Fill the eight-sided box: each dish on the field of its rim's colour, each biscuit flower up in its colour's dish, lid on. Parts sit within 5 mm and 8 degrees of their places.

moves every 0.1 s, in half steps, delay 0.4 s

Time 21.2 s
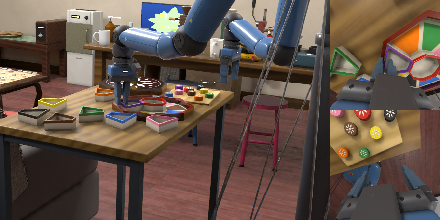C515 R569602748500600500550500587094e604560678 L468611674500600500591500541016e521546614

L522488411500552498500
L525498397500562500500
L526500392500566500500
L525500397498562500500
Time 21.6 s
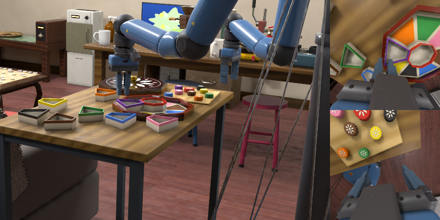C515 R569602749500600500550500587094e604560678 L470601667500600500597500526016e524550609

L521502417498550500500
L514506444498534500500
L507520471500518500500
L501532490
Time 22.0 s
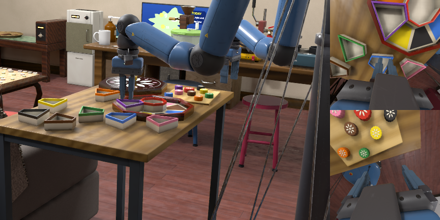C515 R569602748500600500550500587094e604560678 L475601644500600501598500479016e535557593

L500532498
L500522500
L502512500
hold
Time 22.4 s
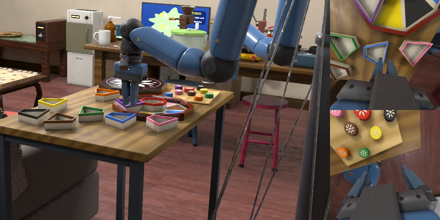C515 R569602748500600500550500587094e604560678 L477605636500600501593500463016e540559588

hold
hold
L500508500
L500516500
